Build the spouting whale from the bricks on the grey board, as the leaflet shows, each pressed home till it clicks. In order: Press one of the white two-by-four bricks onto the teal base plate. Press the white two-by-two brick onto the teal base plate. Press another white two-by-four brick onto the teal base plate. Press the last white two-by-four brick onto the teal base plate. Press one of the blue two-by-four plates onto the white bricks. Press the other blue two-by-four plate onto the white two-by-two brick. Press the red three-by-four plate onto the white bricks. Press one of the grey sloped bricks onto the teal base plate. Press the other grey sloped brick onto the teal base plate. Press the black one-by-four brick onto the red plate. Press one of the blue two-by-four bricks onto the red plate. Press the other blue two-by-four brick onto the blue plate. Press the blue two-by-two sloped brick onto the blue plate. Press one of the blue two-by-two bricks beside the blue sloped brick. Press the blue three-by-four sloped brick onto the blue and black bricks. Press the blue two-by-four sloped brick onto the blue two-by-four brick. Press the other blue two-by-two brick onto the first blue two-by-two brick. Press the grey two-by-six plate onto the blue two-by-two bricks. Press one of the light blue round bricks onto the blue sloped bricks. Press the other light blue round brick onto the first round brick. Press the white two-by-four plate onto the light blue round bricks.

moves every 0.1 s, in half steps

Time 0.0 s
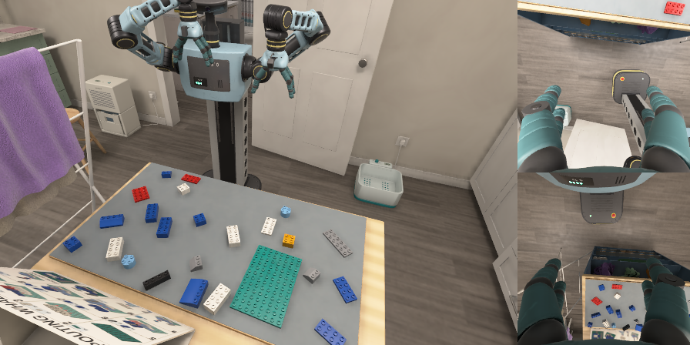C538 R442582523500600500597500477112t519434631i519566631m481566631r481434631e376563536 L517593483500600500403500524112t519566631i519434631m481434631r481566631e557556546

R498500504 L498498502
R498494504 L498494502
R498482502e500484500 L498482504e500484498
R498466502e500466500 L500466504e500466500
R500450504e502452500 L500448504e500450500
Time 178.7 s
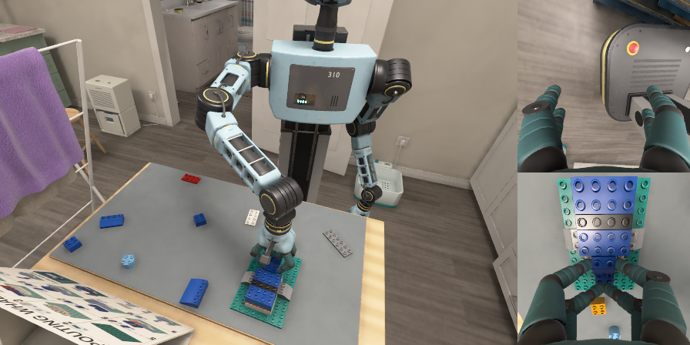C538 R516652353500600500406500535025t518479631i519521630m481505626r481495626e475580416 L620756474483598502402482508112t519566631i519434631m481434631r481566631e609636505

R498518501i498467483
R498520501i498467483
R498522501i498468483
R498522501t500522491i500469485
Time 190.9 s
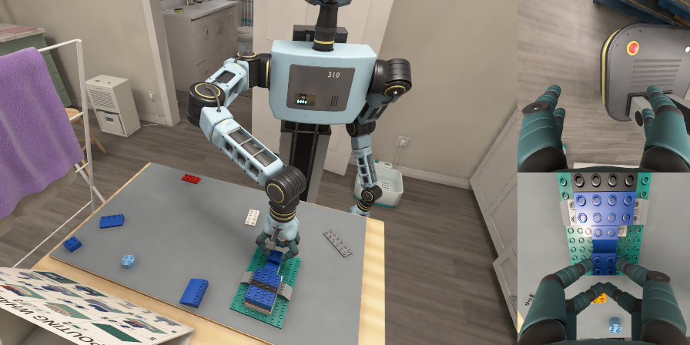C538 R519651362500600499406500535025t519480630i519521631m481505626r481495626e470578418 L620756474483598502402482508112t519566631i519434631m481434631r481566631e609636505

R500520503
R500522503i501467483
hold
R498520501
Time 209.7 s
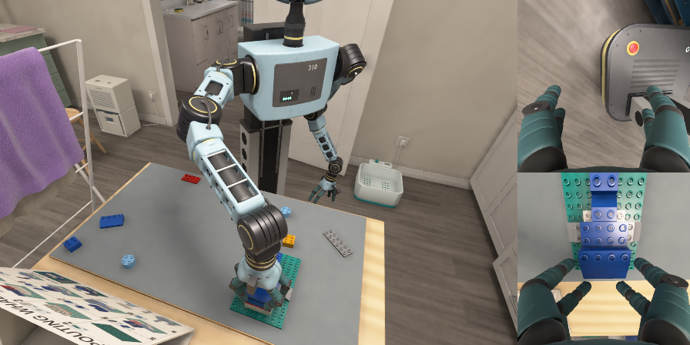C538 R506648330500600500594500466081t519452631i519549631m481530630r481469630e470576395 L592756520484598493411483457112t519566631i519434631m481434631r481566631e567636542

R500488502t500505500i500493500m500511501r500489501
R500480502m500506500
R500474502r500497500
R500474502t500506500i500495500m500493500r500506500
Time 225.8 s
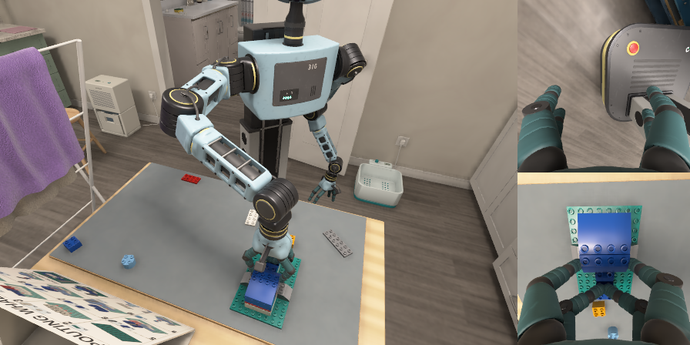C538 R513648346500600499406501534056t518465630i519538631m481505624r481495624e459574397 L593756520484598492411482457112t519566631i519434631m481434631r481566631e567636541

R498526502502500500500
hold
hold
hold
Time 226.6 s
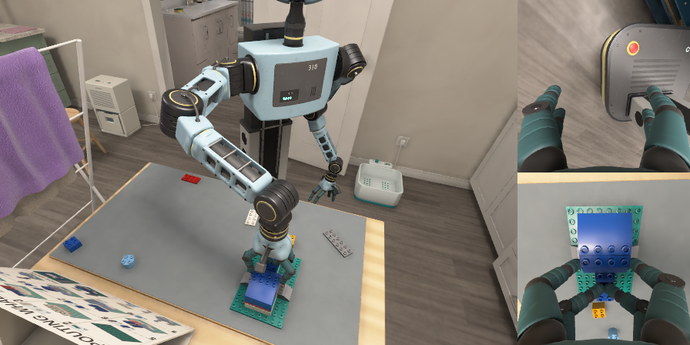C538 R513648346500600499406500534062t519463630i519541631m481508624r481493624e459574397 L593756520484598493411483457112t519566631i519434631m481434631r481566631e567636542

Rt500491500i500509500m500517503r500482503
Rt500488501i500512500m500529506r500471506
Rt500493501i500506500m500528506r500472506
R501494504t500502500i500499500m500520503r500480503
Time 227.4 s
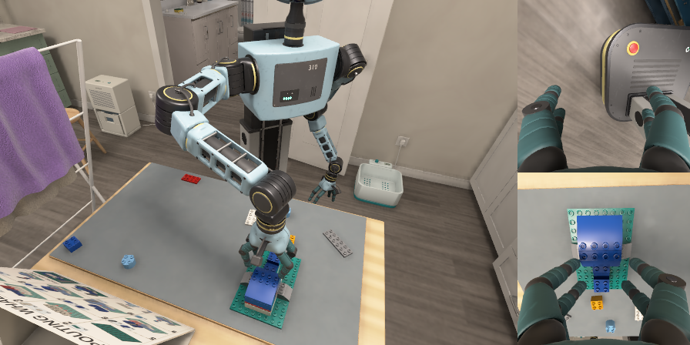C538 R510641347500600500406500534060t519464631i519540631m481532631r481468631e457572398 L593756520484598493411483457112t519566631i519434631m481434631r481566631e567636542

R390454526500504500500t500512500i500488500m500495500r500505500
R359480532502506500500t500505500i500489500m500497500r500503500
R343500536502508500500t500504500i500495500
R338508539502508502500t500501500i500499500m500499500r500501500
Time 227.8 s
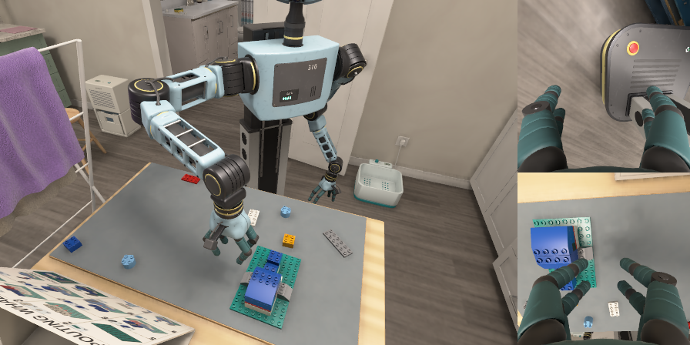C538 R487637352501600500407501538042t519472631i519530631m481528631r481472631e439572408 L592756520484598493411483457112t519566631i519434631m481434631r481566631e567636542

R338508539500510502500t500505499i500494499m500493499r500507499
R338508539500510502500t500501500i500499500m500499500r500501500
R338508539502510502500t500505500i500492499m500493499r500507499
R338510539502510502500t500499500i500500501m500502500r500497500
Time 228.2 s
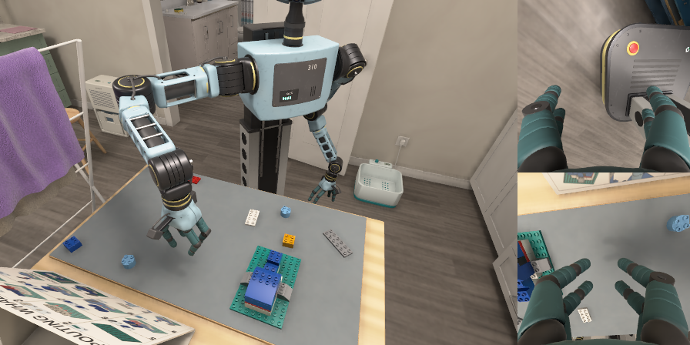C538 R459639358501600500410501543034t519476631i519525631m481523630r481477630e424576423 L592756520484598493411483457112t519566631i519434631m481434631r481566631e567636542

R338510539502510502500t500498500i500501500
R336508539500510502500m500504501r500496501e462526582
R336508539500510502500i500501500e469526573
R338510539500512502500e476522566
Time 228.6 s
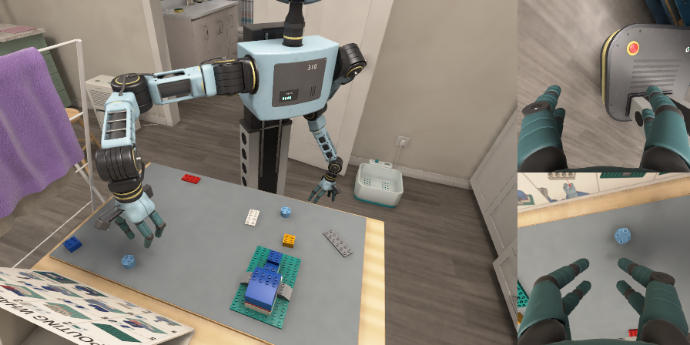C538 R431640364502600500412501548038t519473631i519527631m481527631r481473631e416580438 L592756520484598493411483457112t519566631i519434631m481434631r481566631e567636542

R338510539500510502500e483518555
R337510537501510504500e489514542
R341508537501508504500
R347510536500508502500
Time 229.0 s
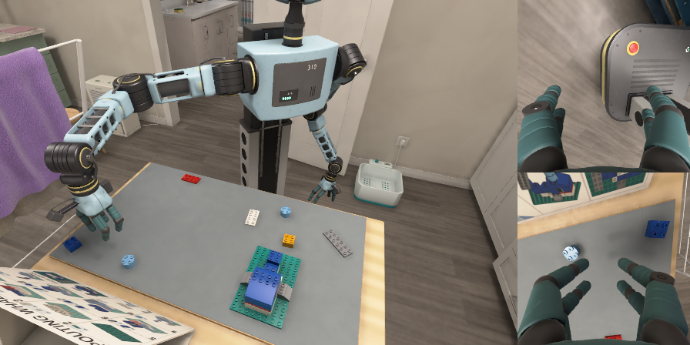C538 R403642370501600500415501553038t519473631i519527631m481527631r481473631e414583446 L592756520484598493411483457112t519566631i519434631m481434631r481566631e567636542

R361512534500506502500
R379516528500506502500
R406524522
R432532517
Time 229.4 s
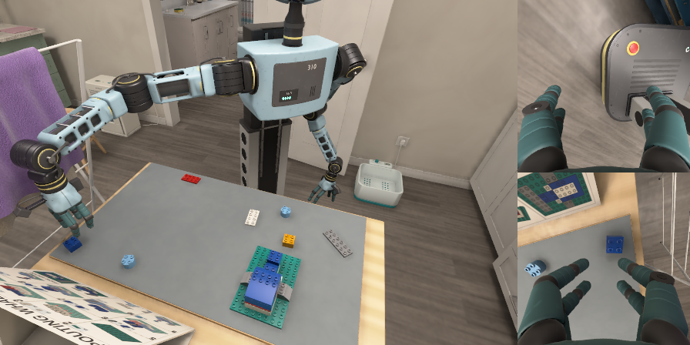C538 R383646375502600500417502556038t519473631i519527631m481527631r481473631e414582444 L592756520484598493411483457112t519566631i519434631m481434631r481566631e567636542

R459532509
R478528505
R492518503
hold
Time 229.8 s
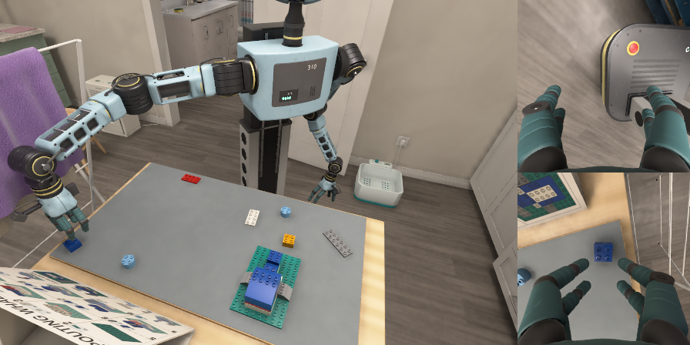C538 R379650376501600500417501556038t519473631i519527631m481527631r481473631e415582442 L592756520484598493411483457112t519566631i519434631m481434631r481566631e567636542

hold
hold
R502508500500502502500
R500516498500504502500
R499522496500504502500
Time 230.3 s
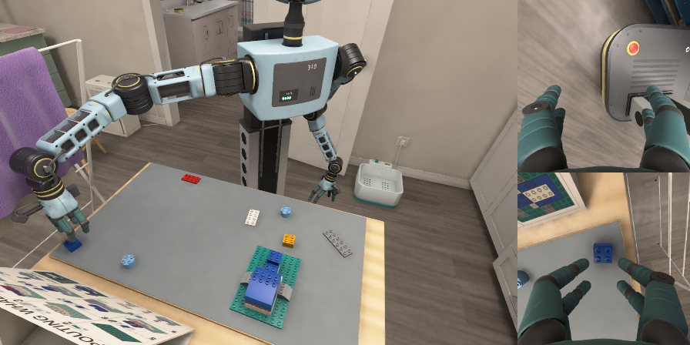C538 R379652376500600500417500556038t519473631i519527631m481527631r481473631e415582441 L592756520484598493411483457112t519566631i519434631m481434631r481566631e567636542

R499524496498504502500
R502530498e502508488
R502532500
R502528500
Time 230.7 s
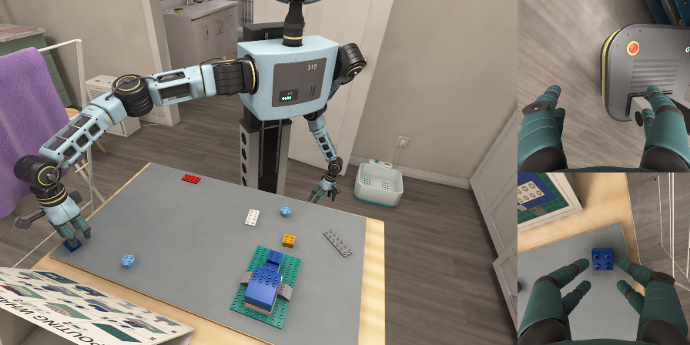C538 R379657375499600500418500558038t519473631i519527631m481527631r481473631e416582440 L592756520484598493411483457112t519566631i519434631m481434631r481566631e567636541

R502522500t500505501i500494500m500494500r500506500
R502512502t500502500i500497499m500496499r500504499
R502506502t500508498i500486496m500486496r500514496
Rt500505500i500495500m500495500r500505500
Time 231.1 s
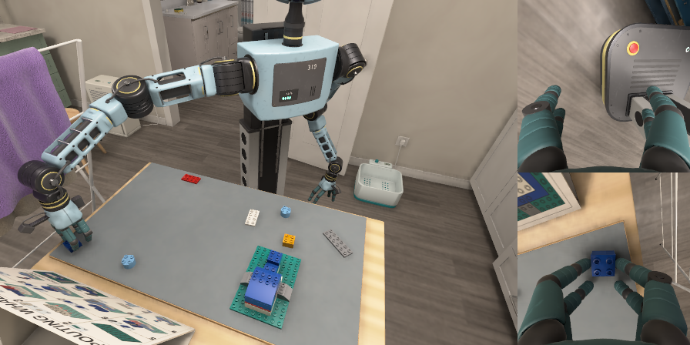C538 R379660375499600499419500558029t519477631i519522630m481521630r481479630e416583438 L592756520484598493411483457112t519566631i519434631m481434631r481566631e567636541

Rt500499501i500502501m500497501r500503501
Rm500499502r500501502
Rt500508497i500488496m500490497r500510497
Rt500518494i500474490m500478490r500522490
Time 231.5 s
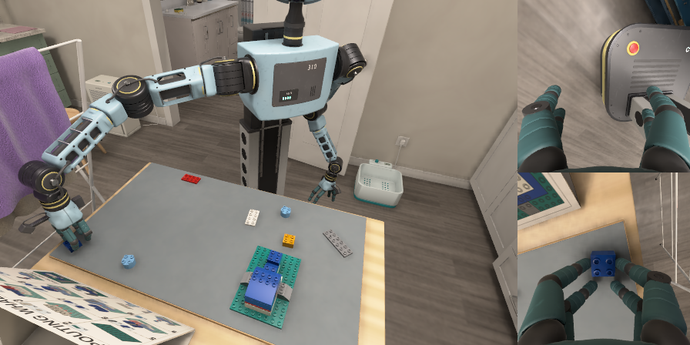C538 R379660375499600499418500558031t519476631i519523631m481517631r481483631e416583438 L592756520484598493411483457112t519566631i519434631m481434631r481566631e567636541

Rt500523490i500467484m500472484r500528484
Rt500521491i500468485m500480488r500520488
Rt500521491i500467484m500483490r500517490
R502496502t500521492
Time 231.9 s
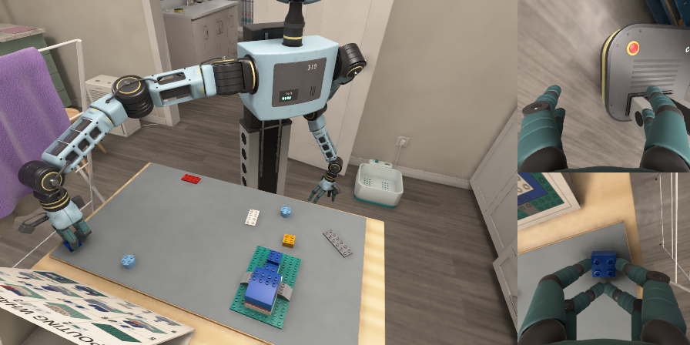C538 R379660375499600499418500558025t519480630i519521631m481505626r481495626e416583438 L592756520484598493411483457112t519566631i519434631m481434631r481566631e567636541

R502490502
R506476501500502500500
R518460500
R554452495500508500500
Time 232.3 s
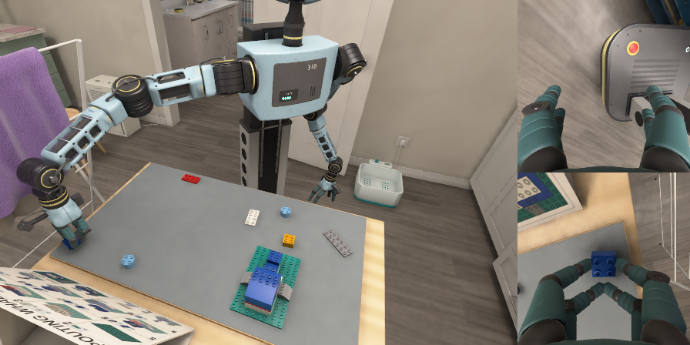C538 R380657375499600499419500558025t519480630i519521631m481505626r481495626e415582440 L592756520484598493411483457112t519566631i519434631m481434631r481566631e567636541

R594448492500516500500
R627456488502524500500
R647466485502530500500e495502523
R657476484502536500500e499502506
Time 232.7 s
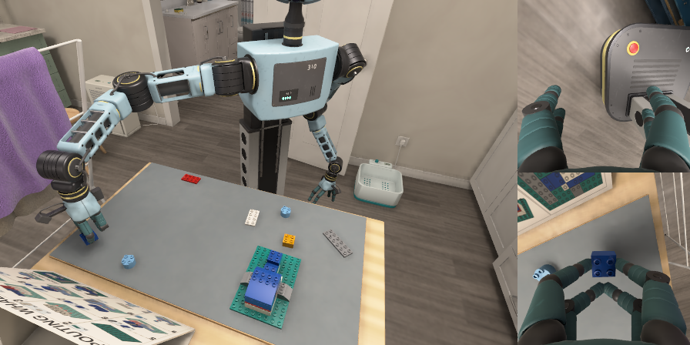C538 R395650373499600500425499566025t519480630i519521631m481505626r481495626e413582447 L592756520484598493411483457112t519566631i519434631m481434631r481566631e567636541

R661478483500540498500e501500494
R663478485500544498500e505494477
R663478485499546496500e508492469
R663480485500548498500e514490452
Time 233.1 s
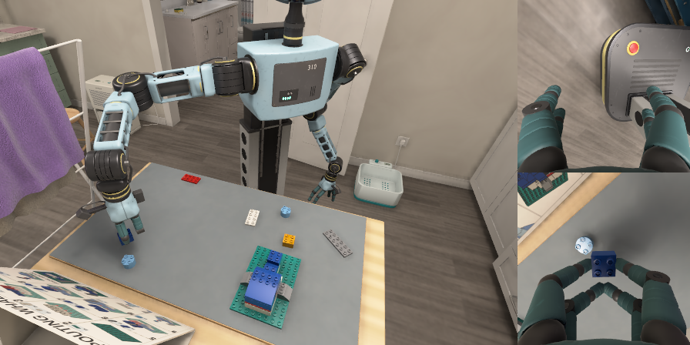C538 R425646370498600500445499584025t519480630i519521631m481505626r481495626e414582445 L592756520484598493411483457112t519566631i519434631m481434631r481566631e567636542

R663480485502550498500
R663480485502552498500
R663480485502552498500
R661480485500552498500
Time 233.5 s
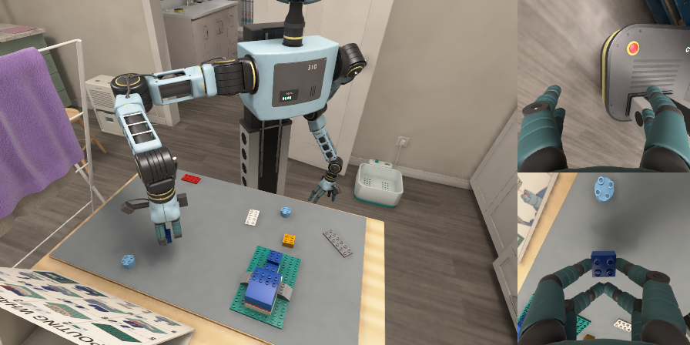C538 R453643367498600500473499596025t519480630i519521631m481505626r481495626e418579433 L592756520484598493411483457112t519566631i519434631m481434631r481566631e567636541

R661480485500550498500
R664480487499550496500
R664480487500548498500e575472410
R663480485500546498500e587468410
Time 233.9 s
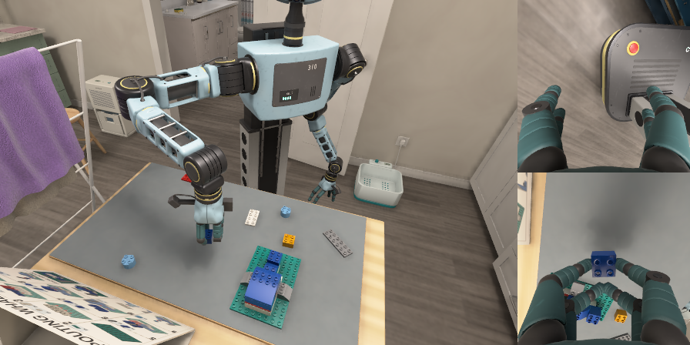C538 R480639364499600500502500600025t519480630i519521631m481505626r481495626e428574418 L592756520484598493411483457112t519566631i519434631m481434631r481566631e567636541

R661478485500542498500e598466415
R657480486500538498500
R652482488500534498500
R636496490500526498500
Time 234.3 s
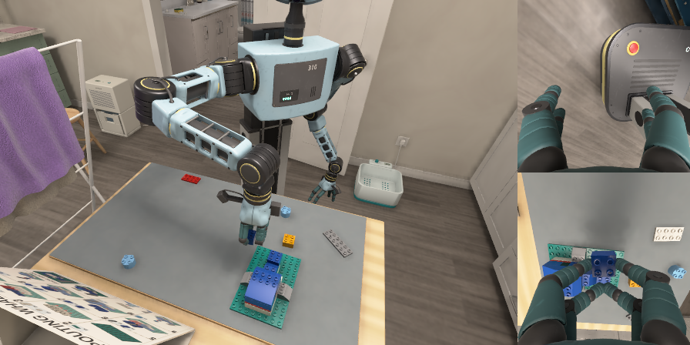C538 R504637361498600501523499597025t519480630i519521631m481505626r481495626e446569404 L592756520484598493411483457112t519566631i519434631m481434631r481566631e567636542

R614512493500520498500
R576532496498512498500
R542546499498508498500
R518544500
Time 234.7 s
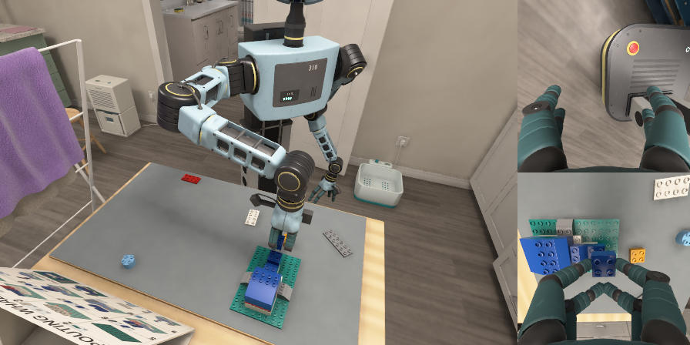C538 R522640359499600501534499594025t519480630i519521631m481505626r481495626e459570398 L593756520484598493411483457112t519566631i519434631m481434631r481566631e567636542

R506534501
R502520502
hold
hold
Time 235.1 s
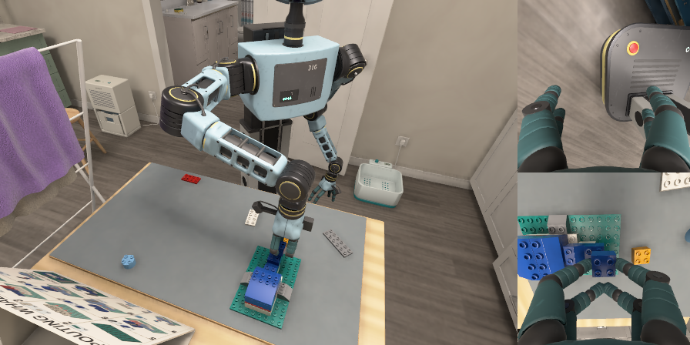C538 R523645359499600501535500594025t519480630i519521631m481505626r481495626e460572397 L592756520484598493411483457112t519566631i519434631m481434631r481566631e567636542

hold
R498500502
Rt500520493i500467483
R500500502
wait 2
R499500504
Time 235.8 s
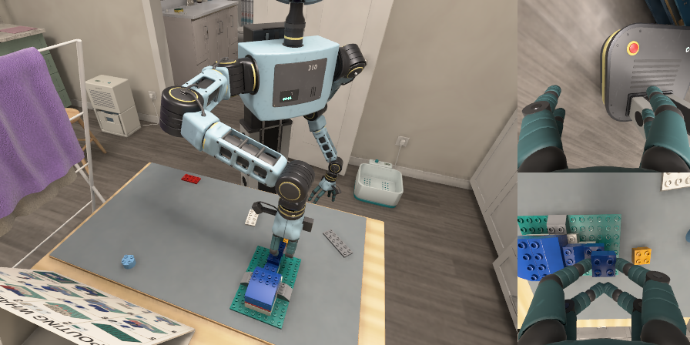C538 R523645359499600501535500594025t519479630i519521631m481505626r481495626e460572397 L593756520484598493411483457112t519566631i519434631m481434631r481566631e567636542

R495504507
R495504507
R497504504
R501504504
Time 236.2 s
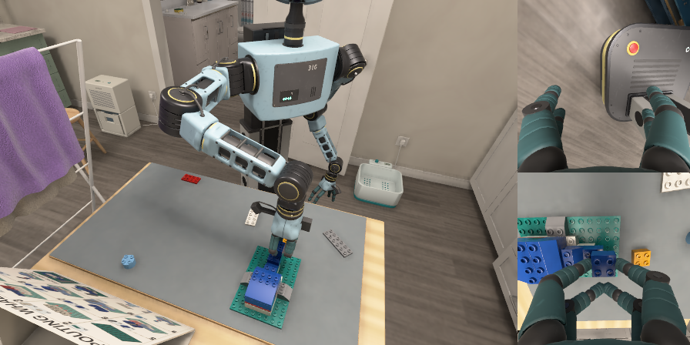C538 R522646360499600501535500594025t519479630i519521631m481505626r481495626e459572398 L593756520484598493411483457112t519566631i519434631m481434631r481566631e567636542

R500504502
R500506502
R500506502
R500506502
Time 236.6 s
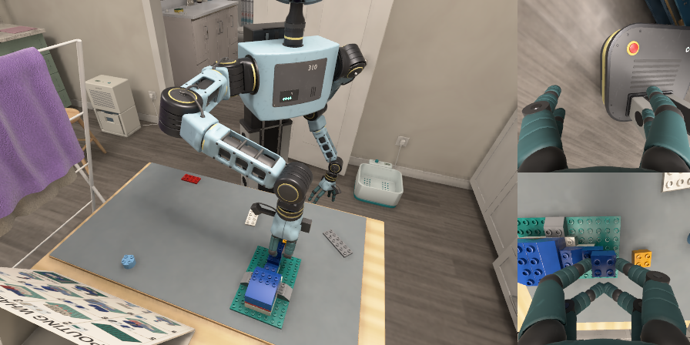C538 R522647360499600501535500594025t519479630i519521631m481505626r481495626e459573398 L592756520484598493411483457112t519566631i519434631m481434631r481566631e567636542

R500506502
R500506502
hold
hold
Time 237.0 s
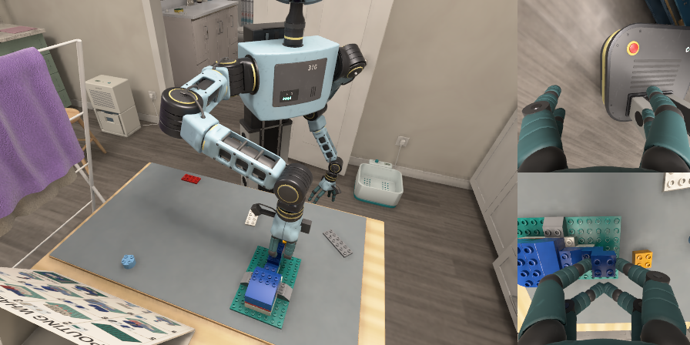C538 R522648360499600501535500594025t519479630i519521631m481505626r481495626e459573397 L593756520484598493411483457112t519566631i519434631m481434631r481566631e567636542

Rt500515495i500474488m500487493r500513493
Rt500505499i500491497m500496498r500504498
Rt500499500i500501500m500501500r500499500
Rt500497500i500503500m500503500r500497500
Rt500495500i500505500m500505500r500495500
Rt500494500i500506500m500513503r500487503
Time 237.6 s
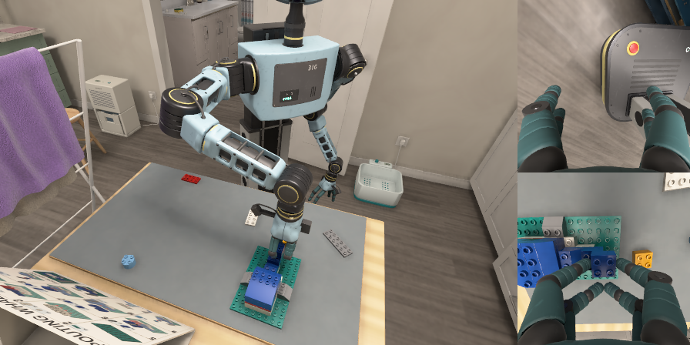C538 R522648360499600501535500594032t519476630i519524631m481509626r481491626e459573397 L593756520484598493411483457112t519566631i519434631m481434631r481566631e567636542

Rt500494501i500503501m500515504r500485504
Rt500494501i500500501m500513504r500487504
Rt500500501i500499500m500508502r500492502
Rt500503500m500505501r500495501
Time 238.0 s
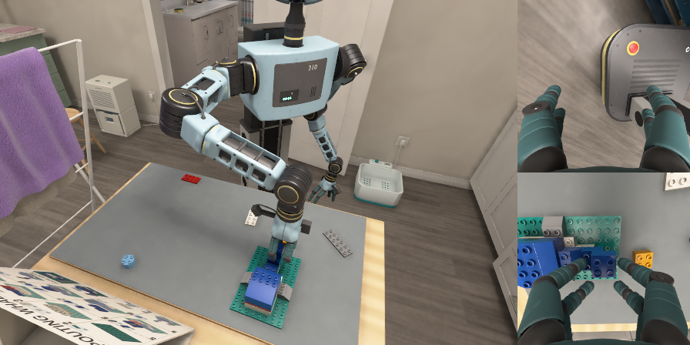C538 R522648360499600501535500594041t519470631i519527631m481523631r481477631e459573397 L593756520484598493411483457112t519566631i519434631m481434631r481566631e567636542

hold
hold
R500496502
R500484502
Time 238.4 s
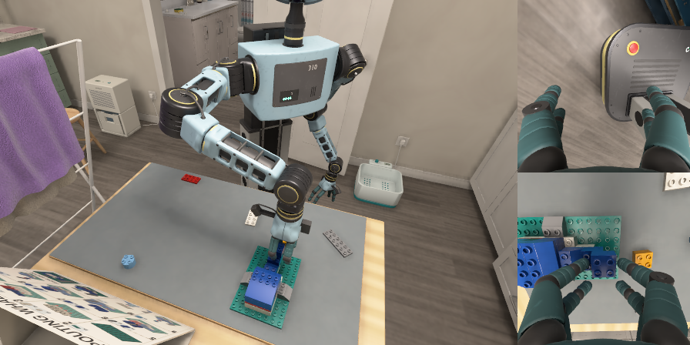C538 R522648360499600501535500594037t519473631i519526631m481526631r481474631e459573398 L593756520484598493411483457112t519566631i519434631m481434631r481566631e567636542

R500472502
R500466502
R500468502t500505500i500495500m500495500r500505500
R499478494500498498500
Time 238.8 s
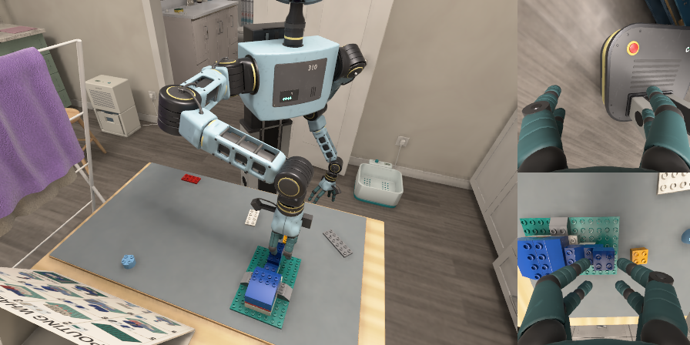C538 R522643360499600500535500594032t519476631i519524631m481524631r481476631e459572398 L593756520484598493411483457112t519566631i519434631m481434631r481566631e567636542

R496488488t500505500i500495500
R496496488t500505500i500495500m500495500r500505500
Rt500505500i500495500m500495500
Rt500505500i500495500r500504500
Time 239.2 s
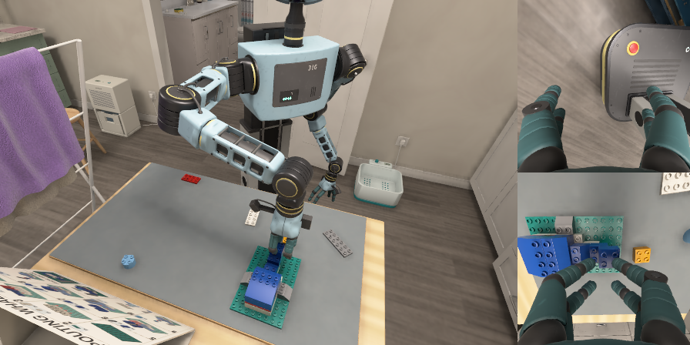C538 R522642358500600501534499594020t519482631i519518631m481518631r481482631e458571398 L593756520484598493411483457112t519566631i519434631m481434631r481566631e567636542

Rt500505500i500495500m500495500r500504500
Rt500505500i500495500m500495500r500504500
Rt500505500i500495500r500504500
Rt500505500i500495500m500495500r500504500
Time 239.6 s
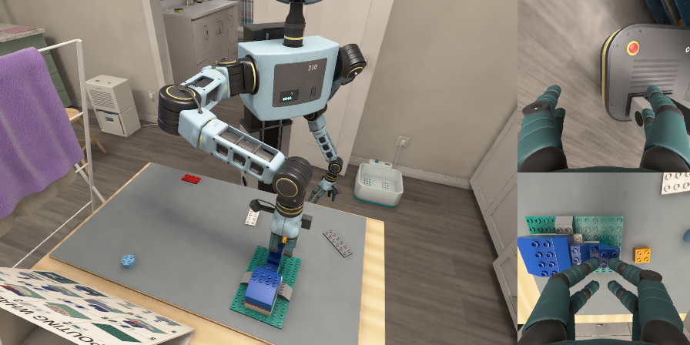C538 R522642358500600500534500594008t519488631i519513631m481513631r481486631e458571398 L593756520484598493411483457112t519566631i519434631m481434631r481566631e567636542

Rt500505500i500495500m500495500r500504500
R500502502t500505500i500495500m500495500r500504500
R500506502t500505500i500495500m500495500r500504500
R500510502i500495500m500495500r500504500
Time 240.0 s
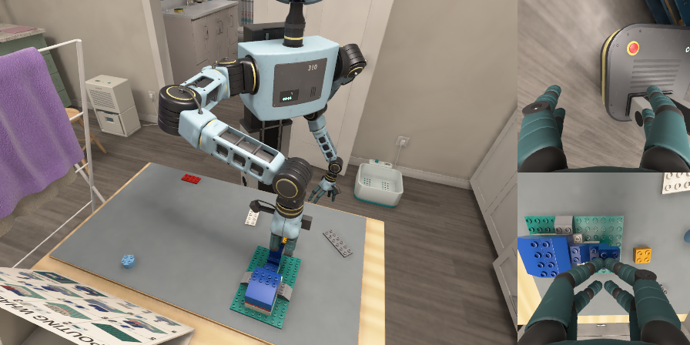C538 R522643358500600500534500594000t519494631i519508631m481507631r481491631e459572398 L593756520484598493411483457112t519566631i519434631m481434631r481566631e567636542

R500512502r500504500
R500514502r500505500
R501516504t500505498i500495497m500496498r500504498
R500516502t500508497i500490496m500491496r500508496
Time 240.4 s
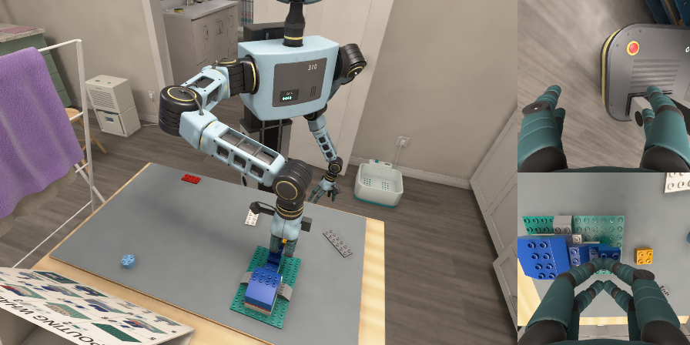C538 R522644358500600500534500594000t519493632i519506631m481506631r481493631e459572398 L592756520484598493411483457112t519566631i519434631m481434631r481566631e567636542

R500516502i500491496
Rt500509496i500491496m500491496r500508496
Rt500510496i500489496m500490495r500509496
Rt500511495i500488495m500489494r500511495
Ri500487494m500487494r500512494
Rt500512494i500486493m500486493r500513493
hold
Rt500514493i500484492m500484491r500515492
Ri500483491m500483490r500516491
R500510502t500515493i500482491m500482490r500517491
R501504504t500516492i500481490m500481489r500519490
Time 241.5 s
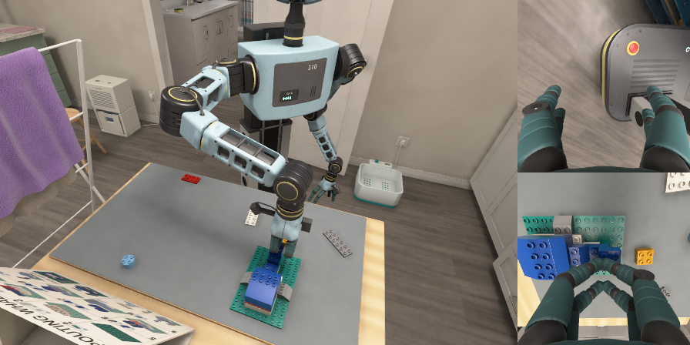C538 R522645358500600500534500594000t519494631i519504630m481504630r481494630e459572397 L593756520484598493411483457112t519566631i519434631m481434631r481566631e567636542

R501492504t500517491i500480489m500480488r500520489
R503474506t500518491i500479488m500479487r500521488e496482502
R526462517500490498500t500514493i500483490m500483490r500517490
R565460536500474498500t500498498i500499497m500500497r500501497
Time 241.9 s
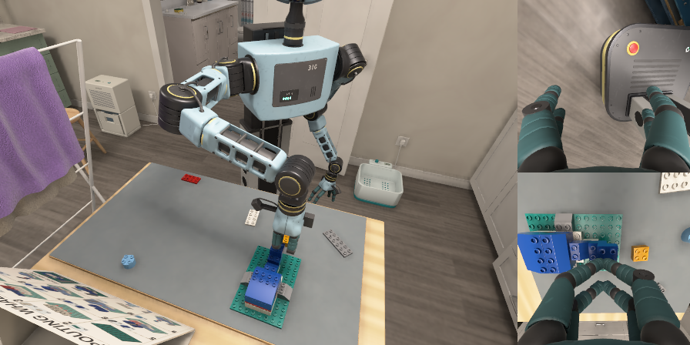C538 R524641359500600500531500595000t519494631i519505630m481504630r481494630e459570398 L592756520484598493411483457112t519566631i519434631m481434631r481566631e567636541

R604476553500452500500t500480500i500519501m500520501r500482501
R631496564500434500500t500479500i500526501m500527501r500475501
R640512569500422500500t500479501
R640520571500418500500t500489500
